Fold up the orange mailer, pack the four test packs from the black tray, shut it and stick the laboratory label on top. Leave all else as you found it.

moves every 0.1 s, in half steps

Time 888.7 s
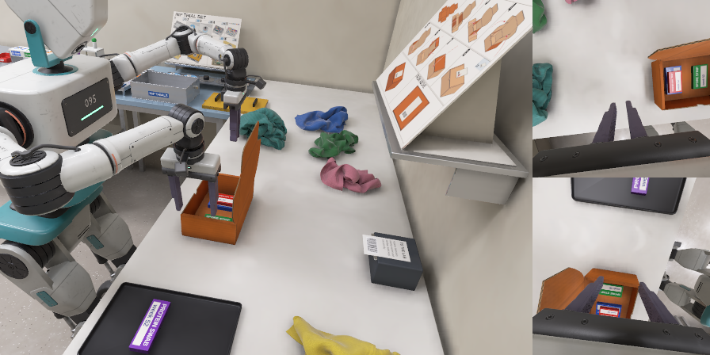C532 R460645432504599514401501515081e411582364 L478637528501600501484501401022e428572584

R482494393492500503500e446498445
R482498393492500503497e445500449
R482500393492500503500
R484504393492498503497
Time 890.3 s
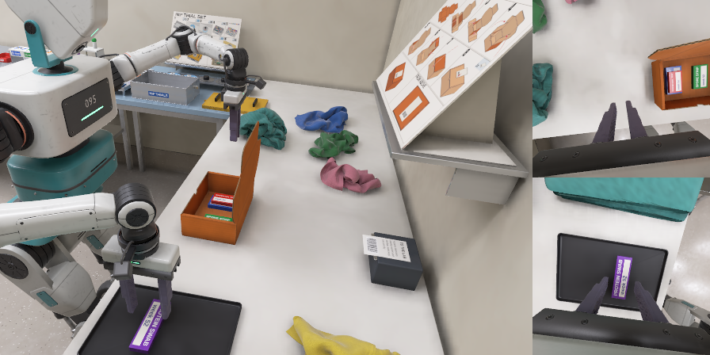C532 R448660368500600500401500514060e378590342 L478637529501600501484501401022e428572584

R500538500
R500568500500500500497
R500558500
R500530500
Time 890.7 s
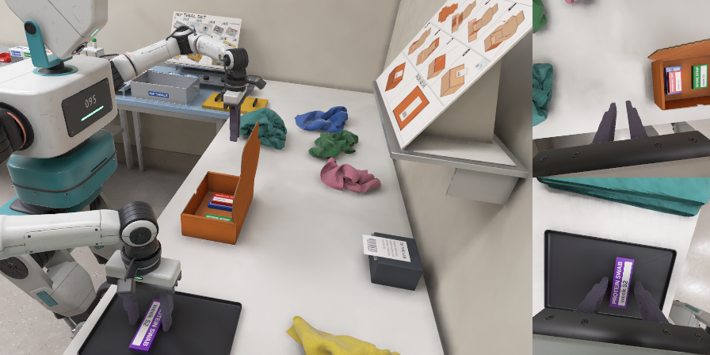C532 R448671368500600500401500514058e379593342 L478637528501600501484501401022e428572584

R500510500500502500497
R500504500
R500502500500500500497
hold
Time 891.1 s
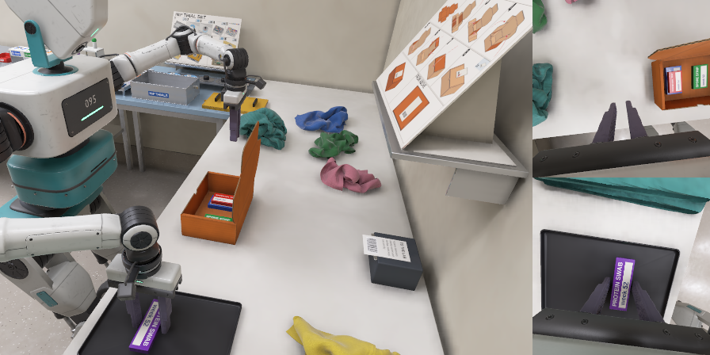C532 R448672368500600500401500515052e379593342 L478637528501600501484501401022e428572584

R500500500500500500497
hold
R500500500500500500497
hold
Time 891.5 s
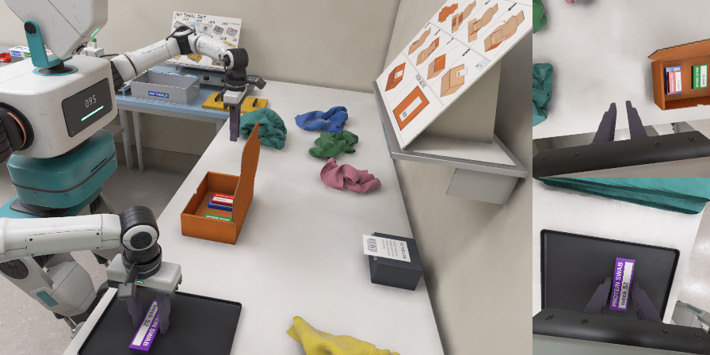C532 R448672368500600500401500515046e379593342 L478637528501600501484501401022e428572584

R500500500500500500497
hold
R500500500500500500497
hold
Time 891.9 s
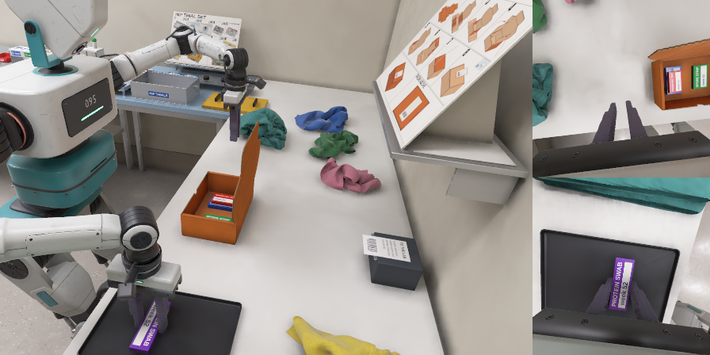C532 R448672368500600500401500515040e379593342 L478637528501600501484501401022e428572584

R500500500500500500497
R500492504500498500500
R506458518498492498500
R510426537496484496500
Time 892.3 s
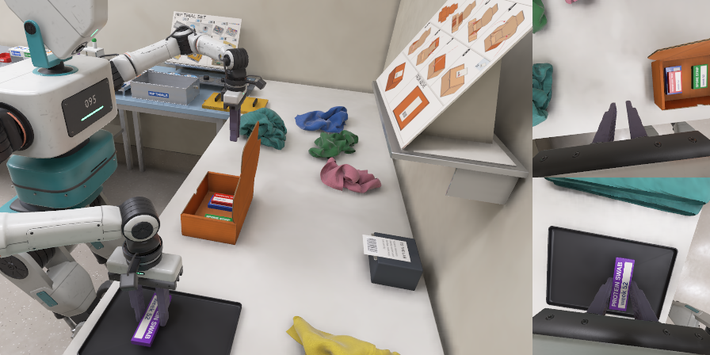C532 R449666371501600499401501510039e379592342 L478637528501600501484501401022e428572584

R514422561494474497500
R517434577492466497500
R518444585492460497500e555470529
R515448589492456499500e558466535
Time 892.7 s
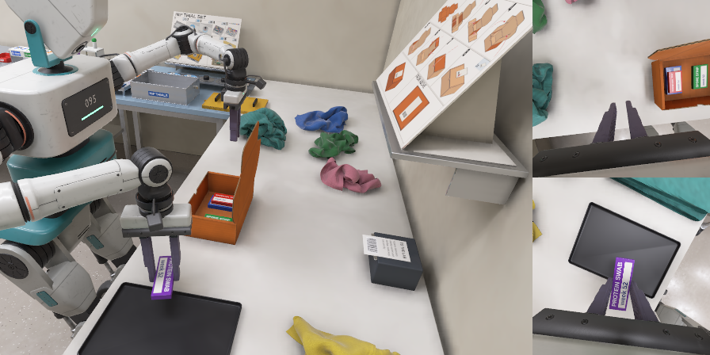C532 R453652387504600493401503483039e388587346 L478637528501600501484501401022e428571584

R513452593492450501500
R513460595492446501500
R518472599496444502500
R518482601499444506500
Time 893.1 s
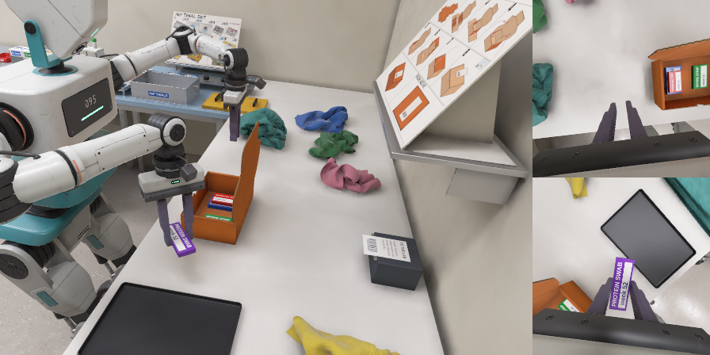C532 R456644408506599490416500445039e402581356 L478637528501600501484501401022e428572584

R522492604501444508500
R526498604503446508500
R528504604505448508500e555496573
R530508602505450506500
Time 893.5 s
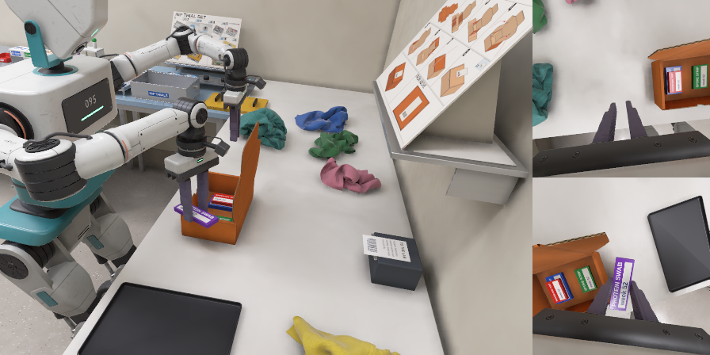C532 R462644431503600494445496417039e416580371 L478637528501600501484501401022e428572584

R532512601505452506500
R534516599507454505500
R533528593506456503500
R530544581506462503500
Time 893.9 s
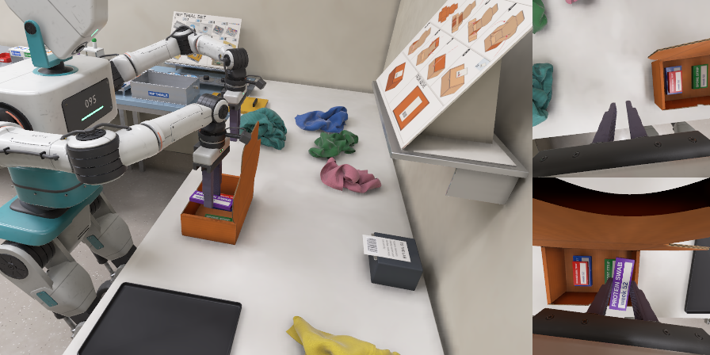C532 R469648450500600498473498404039e426583389 L478637529501600501484501401022e428572584

R519572550504476502500
R508590517
R502582502
R502558500502500498500
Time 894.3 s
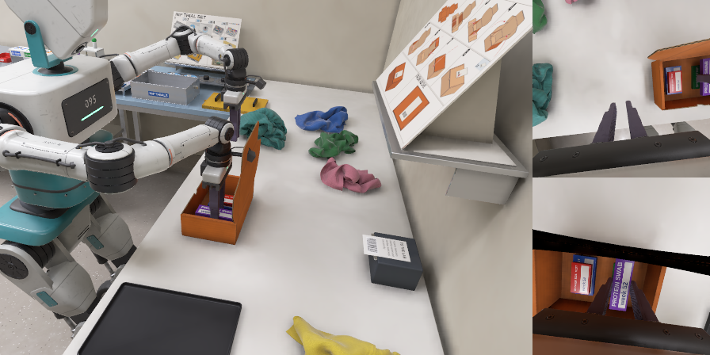C532 R472666457499600500483499401039e429592396 L478637528501600501484501401022e428572584

R502534500
R500516498500500500512
R500506498
R500504498
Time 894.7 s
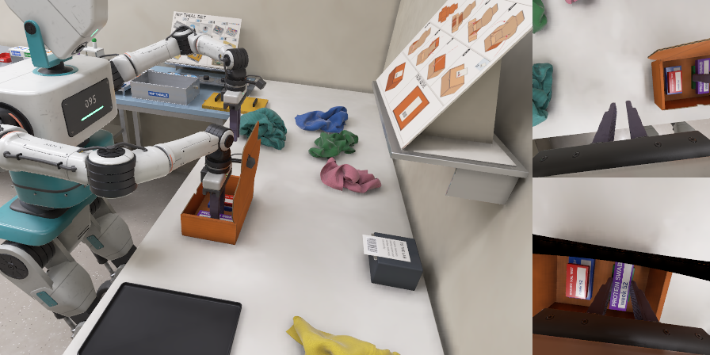C532 R472669456499600500484500401039e429595396 L478637528501600501484501401022e427572584

R500502500
hold
hold
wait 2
R500458500
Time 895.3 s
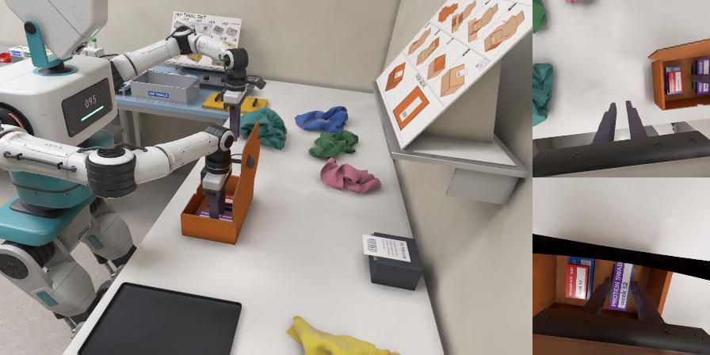C532 R472669456499600500484499401051e429595396 L478637528501600501484501401022e427572584

R498416500
R482404498
R461418496500500500500
R437440494
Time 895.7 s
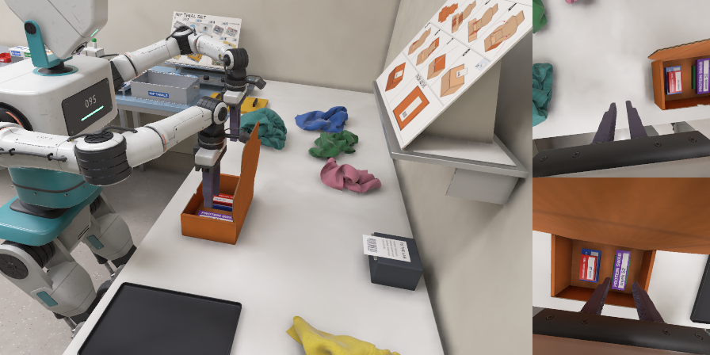C532 R468651456500600500484500401051e428585393 L478637529501600501484501401022e427572584

R417462492e482470458
R417474492
R431480493
R459490496
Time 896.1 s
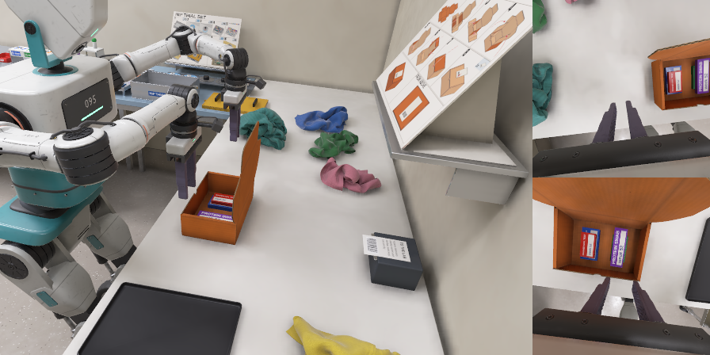C532 R450644455500600500484500401051e424580385 L478637528501600501484501401022e427572584

hold
hold
hold
B501500501
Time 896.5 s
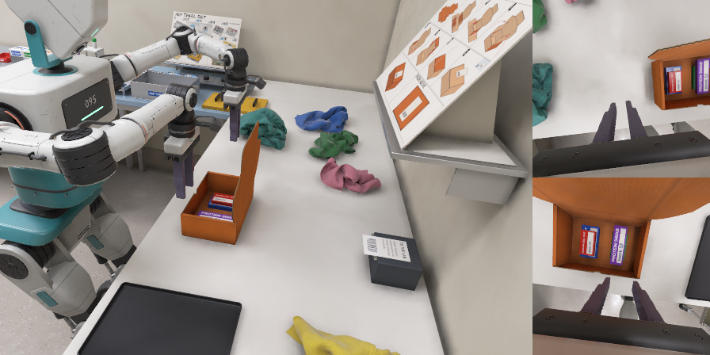C532 R449644455500600500484500401051e424580384 L478637529501600501484501401022e427572584

B509500510
B524500524
R502502502 B535501535
L504504502 B536501535
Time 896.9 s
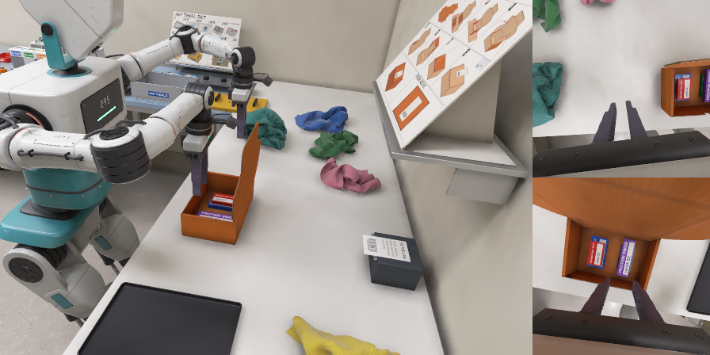C532 R462644461500600500491500400051e438580388 L484637537501600501492501400022e429572588

R500500502 B525501525
hold
R496498498
L498498498
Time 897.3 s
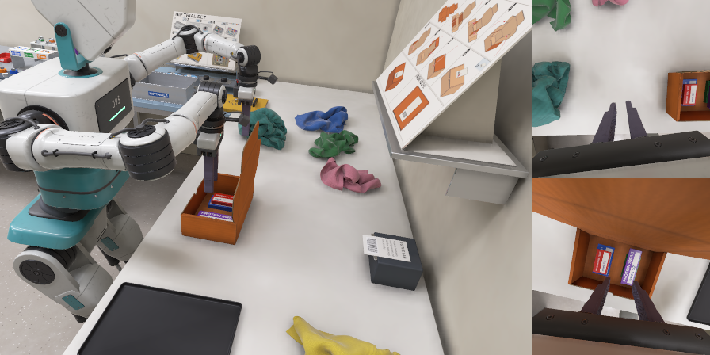C532 R466644464500600500494500400051e448580391 L486637540501600501495501400022e431572591

hold
hold
hold
hold
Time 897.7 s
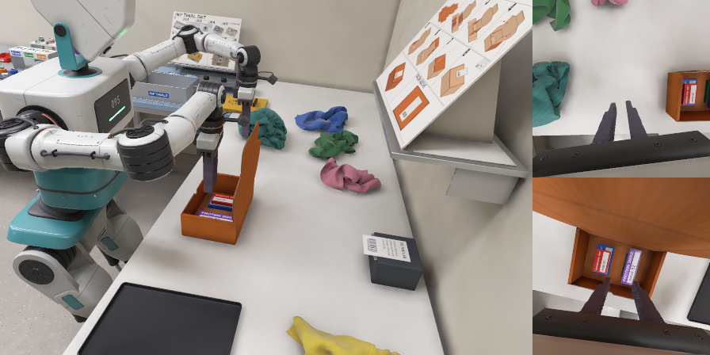C532 R466644464500600500494500400051e448580391 L486637540501600501495501400022e431572590

R490488466500524498497 L516496478500480500524
R481478434500550496496 L532492458500458500500
R483476418502560496500 L534492452500450500500
R489480416502558498500 L530494462500450500500
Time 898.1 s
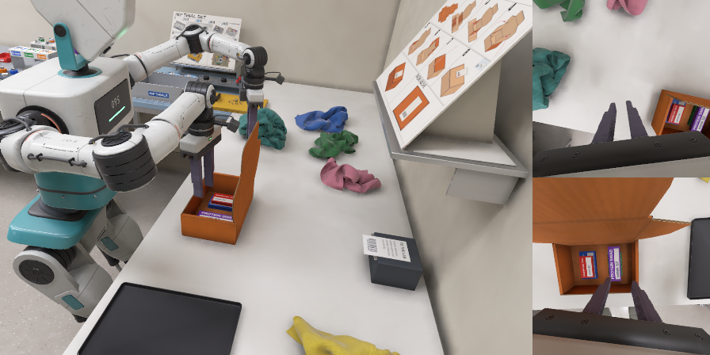C532 R463640450503600501460502408047e443578380 L492636532500600502524501403034e436570584

R497484414502558498500 L526496470500450500500
R505486410500560498500 L522494472500450500500
R513486406500560500500 L520494472500450500500e516484468
R519488408502558502500e449498442 L520496474500450500500
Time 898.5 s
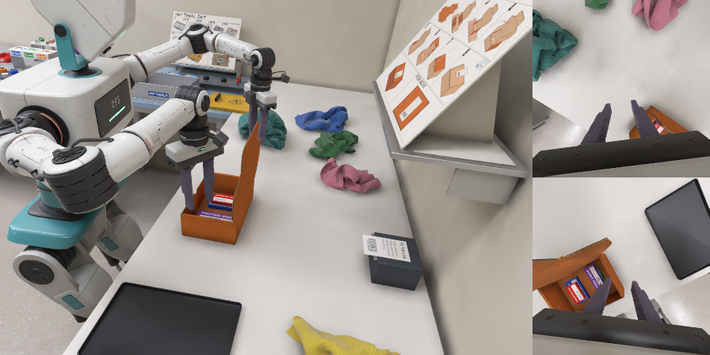C532 R464637430504600501424503435047e432578364 L497635526499600502559502419046e441567576

R529490414502558502500 L520496474498450500500
R539490422500558502500 L520496474498452500500
R547492438500558504500 L522496474500452500500
R556490455500558504500 L522496474500450500500
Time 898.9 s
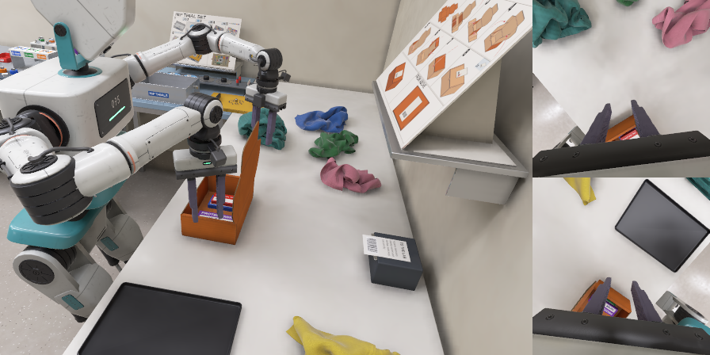C532 R472635415502600501403502474047e424579356 L501634520498600501584502446046e445566569

R570490477500558504500 L522496472500450498500
R578490499498556504500 L524496470500452498500
R574492515498546504500 L524496468500458500500
R564494523498534502500 L522496470500464500500
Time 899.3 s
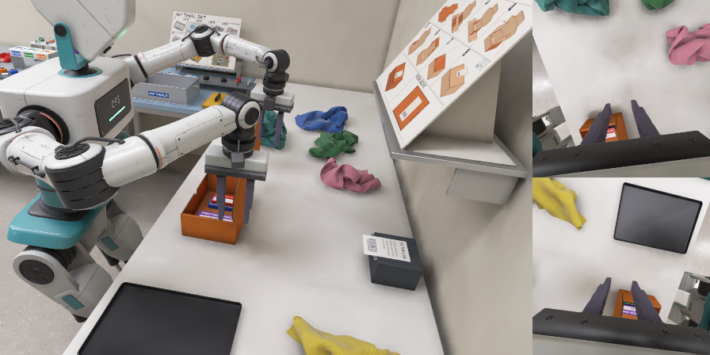C532 R488633414498600500401498512047e432577364 L506633513498600501597502478046e448565561

R538496516500518498500 L514496482500480500500
R514498508500504498500
hold
hold
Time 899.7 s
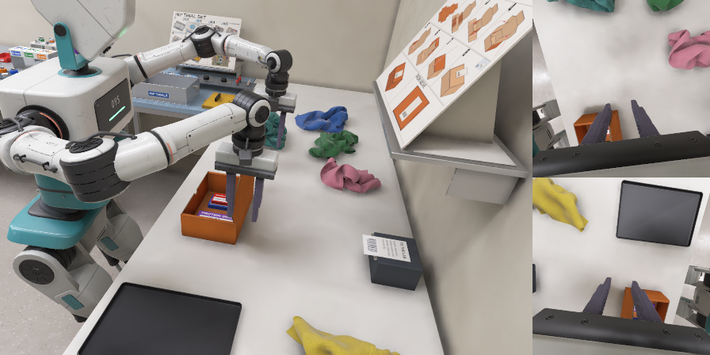C532 R491632416498600500401498517047e435577369 L507633512498600501599502483046e450565558

hold
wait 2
R498500498
hold
hold
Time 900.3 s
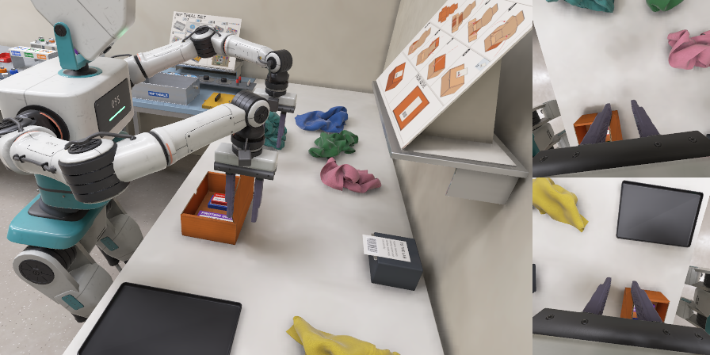C532 R491633415498600500401498517047e435577368 L508633512498600501598502483046e449565558

hold
R502500514e502490508 L498500488
R504500524500500498500e508490514 L498500476500498498500
R504500522 L498500478
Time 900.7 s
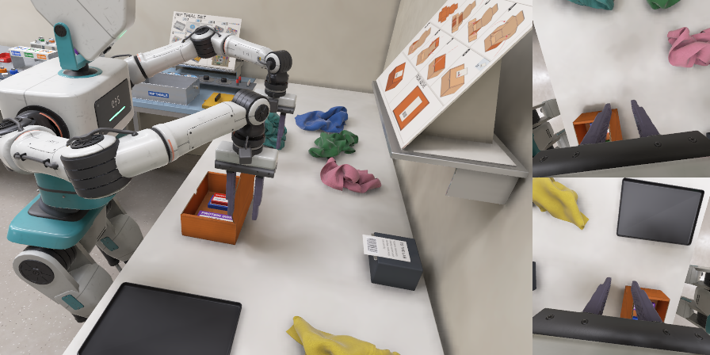C532 R492632418499600500401499517047e436575370 L507633510499600501599501483046e450565557

R500500512 L496500488
R488500510 L486500494
R476500514 L474500494
R468500520 L464500490
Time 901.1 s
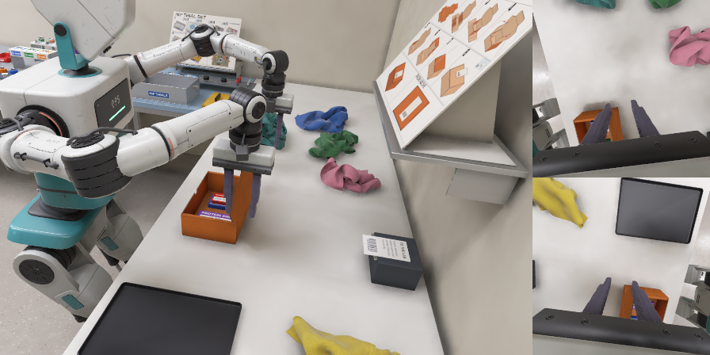C532 R489632420499600499401499516047e435575369 L505632509499600501599501483046e449564558

R466500526 L458500486
R464500534506502500500 L456500478494500502500e486488520
R466502542510502500500 L456500468488500502500e486492520
R474502548514502498500 L460502462484500504500e490500520
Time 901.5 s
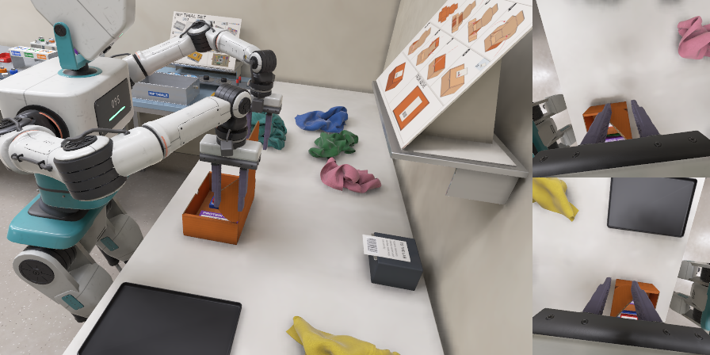C532 R482632426500600502401499516047e434575367 L496632505499600498599501483046e446562563

R480502550518500498500 L464502458482498504500
R488502548518500498500 L474502458484498504500
R494502542516502498500 L482500462486500502500
R498500520 L492500482
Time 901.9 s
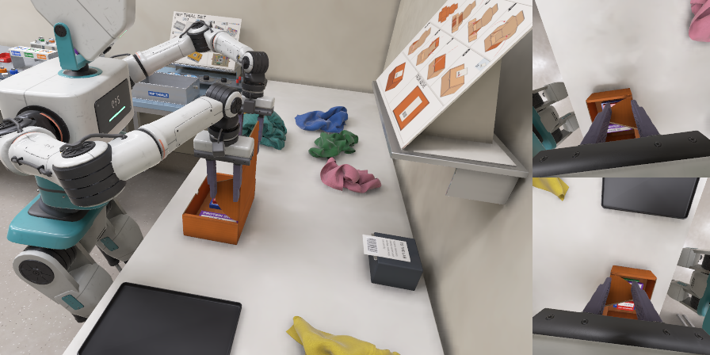C532 R479633436502599514401499517047e434577366 L490633497497599487599501483046e445563565

R500500496500500500500 L500500504500500500500
R508500490 L510500508
R514500494498500500515 L516500500500500500516
R516500500500500500500 L514502494
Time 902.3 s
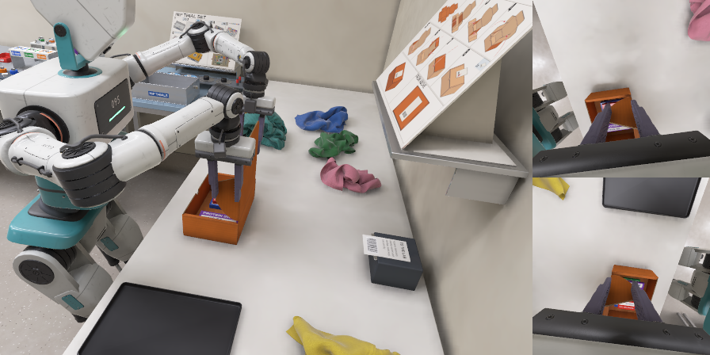C532 R480633435502599513401499517047e434577367 L491633498497599487599501483046e446564565

R514500506502500500525 L510500490498500502526
R512500520508500500500 L506500478492500502500
R510502534514500498487 L502502466488500502462
R508502528514500498500 L498502472486498502500
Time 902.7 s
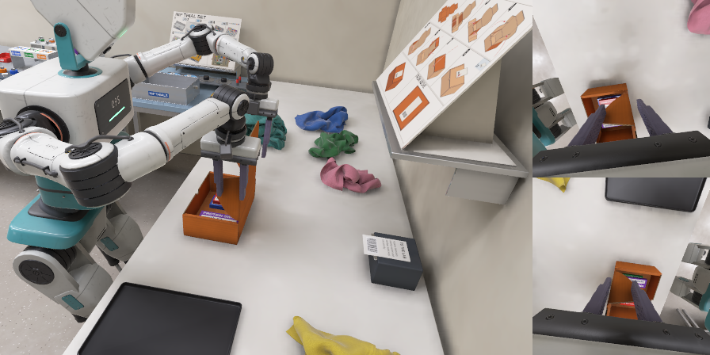C532 R483633439502598519401499516048e435579368 L493633493495598482598501483072e448565563

R504502514512500498500 L498500484488498502500
R502500510 L500500490492500500500
R504500510502502498475 L502500488498500500472
R506500516 L500500482
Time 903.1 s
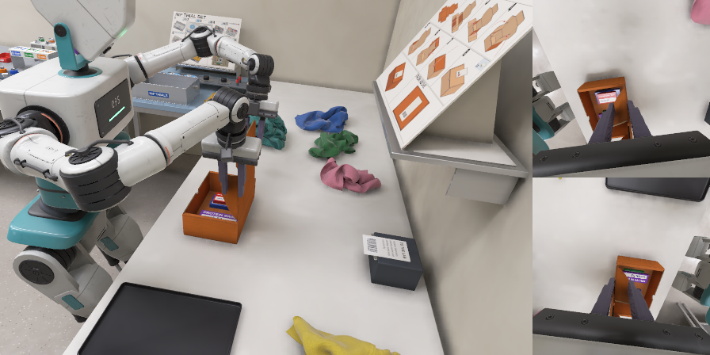C532 R484633441503597524401499517030e435580368 L492633490495597477599501483030e448567564

R508500522502500500470 L500502478500500500490
R510502520 L502502480498500500470
R510502512500500500500 L506500486
R510502508e506490512 L506500488
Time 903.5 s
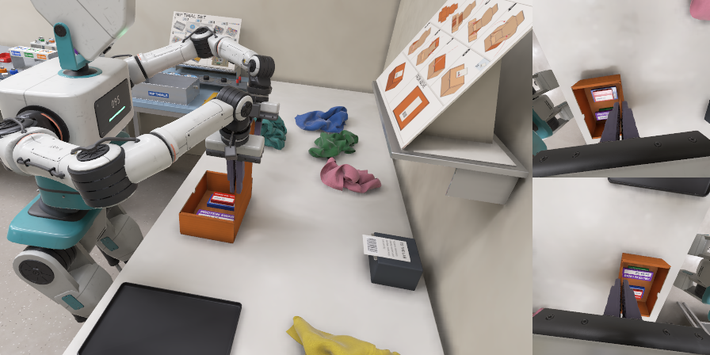C532 R486633444503597524401499516005e437580370 L493633487495597477599501483006e449567561

R512502512e508492514 L510500490
R518502534500500500500e520496532 L512500510500496500500
R525502556500498500500 L516500534
R527502570500498500500 L518500548498494500500
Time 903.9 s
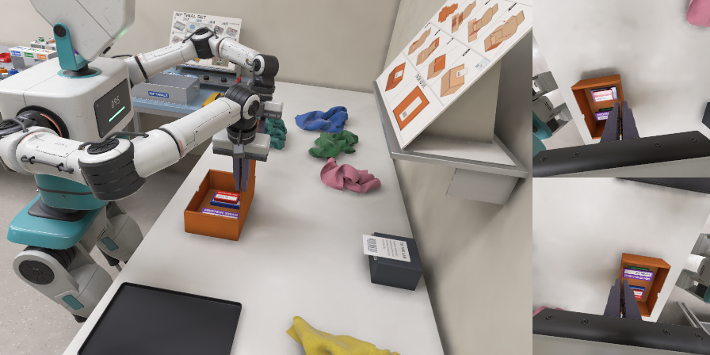C532 R490633448502597524401499514005e440579375 L496633492495597477599501484006e449568562

R525502566500498498500 L518500544498494500500
R516502544 L510500522e492494512
Le496494502
R500502512 L498500490
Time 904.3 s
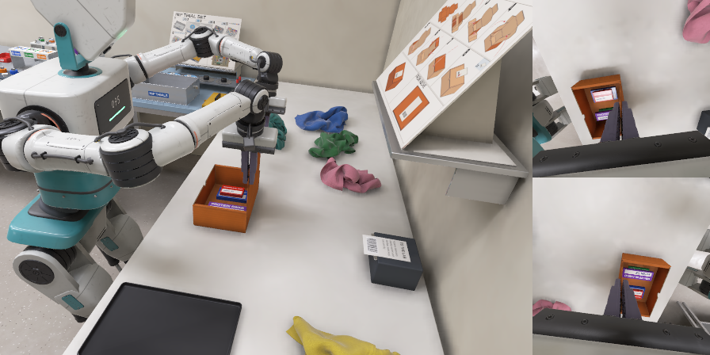C532 R493633456502597524401499513005e444579383 L499633499496597477599501486006e447568566

R500502512
R500502512500502500540 L498500490498498500540
R500500512500502500540 L496500488498498500540
R496500512500502500540 L494500488498498500540
R490500508500502500540 L490500494500498500540
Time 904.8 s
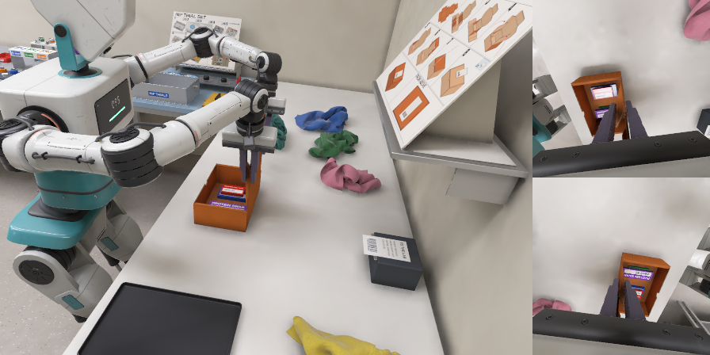C532 R493633457502597524401499512013e444578383 L498633498496597476599501486022e447568566

R484500502500502500540 L484498504500498500540
R476500502500502500540 L474500504500498500540
R470492506500500500535 L470494508500500500521
R480456514 L482462518498500500500
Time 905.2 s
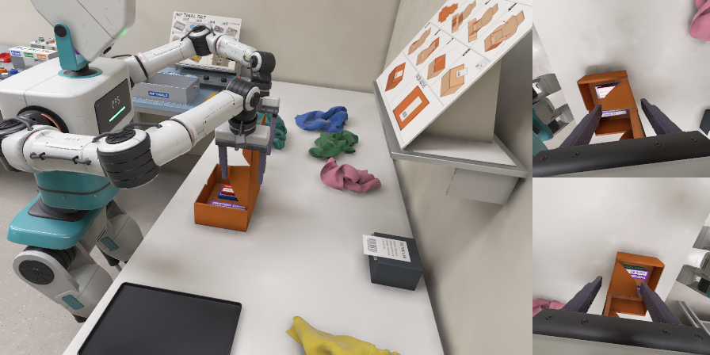C532 R488632458503597524401499513090e443578381 L493633499496597476599501487090e445567570

R496418524 L500430530494500502500
R508400536504500500500 L510436552486500502500
R516402544510500498500 L515462574478500502460
R524406552516500498500 L523488580468500504460
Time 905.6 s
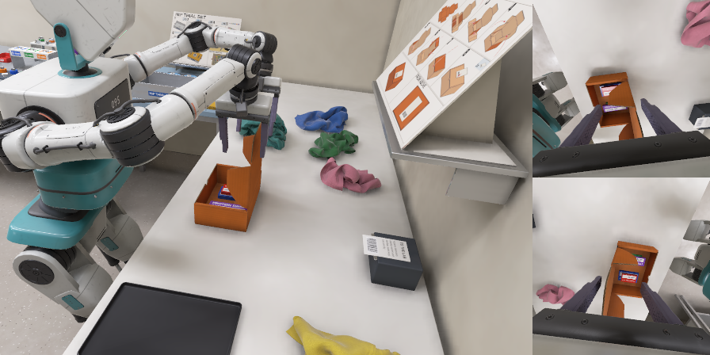C532 R489613465503596528401500513090e444570389 L495620509495594467599500487090e440567578

R529410556518500498478 L531508568462500504460e482546548
R543422554516500496500 L540538528458502504500
R558440549514500496500 L546562486458500504460
R564472535 L546574462460500506460
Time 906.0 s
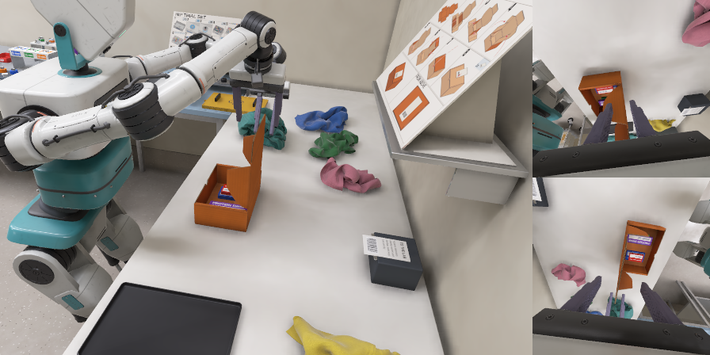C532 R498596477505592539401500513089e446564403 L503627516492579440599500486031e439580584

R562498519504502498500 L544574454464500506469
R540506506 L536572450466498506500
L525570444468498506500
L509568436476498508500
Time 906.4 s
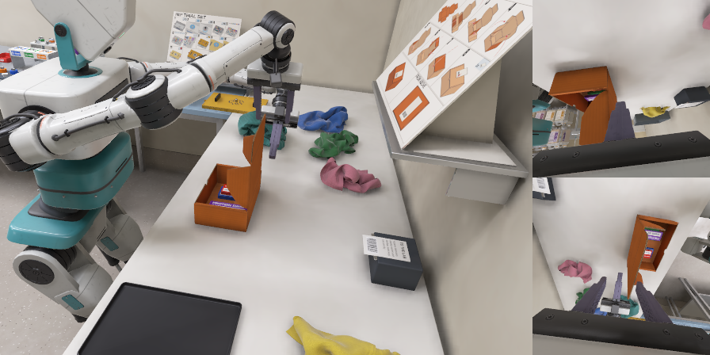C532 R507596479505591540401500513068e447564412 L511643505488560421599502486000e446596577

L495564430482498512500
L485560426486498514500
L483558428488498514500e510540468
L485550438490498512500
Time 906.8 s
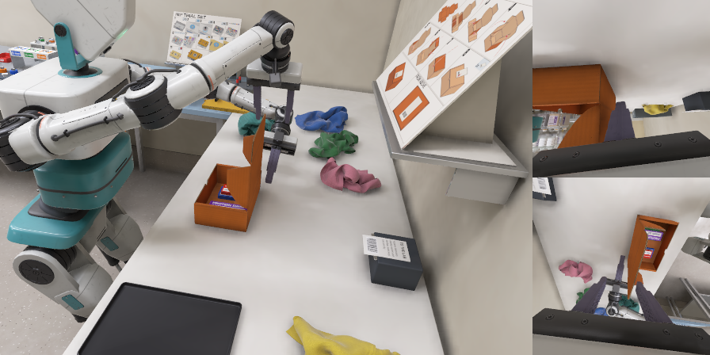C532 R507595479506591540401500514068e447564412 L508657490483549414599510486000e449607569

L486538454492498508500
L494520476
L498506492498500502500
hold
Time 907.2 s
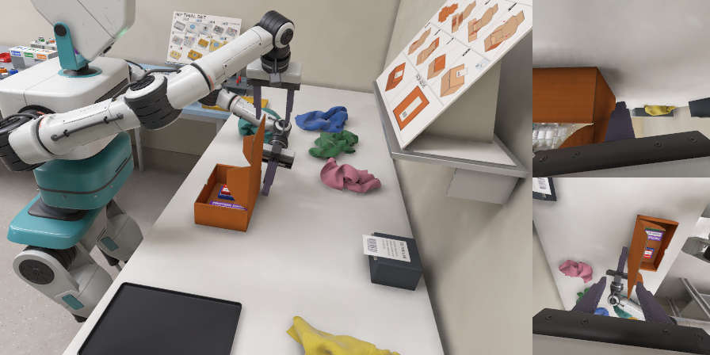C532 R507595479506591540401500514068e447564412 L506662483482545412598514487000e450611566

hold
R508506504500502500500 L490500508500502500500
R516512508 L482500514
R512518508 L484500512500502500500
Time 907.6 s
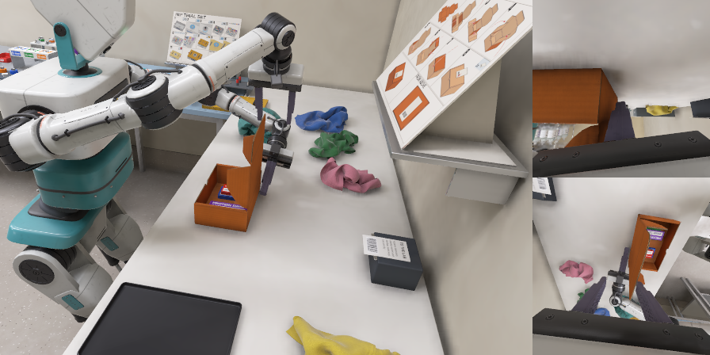C532 R508597480506591540401500515068e447565414 L504662485481545413598514486000e449611568

R504522504 L490500504
R500518498
R496512500
R484510502
